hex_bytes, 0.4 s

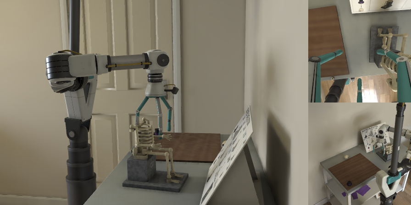R 1 331 1334, 0 100 0, -74 0 -67, 127, tips 0 -70 200, 61 35 200, -61 35 200. Camera 485, 0 16 99, 100 3 0

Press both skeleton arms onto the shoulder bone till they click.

7E27CD5AB80080080044F800800800800800800800800800
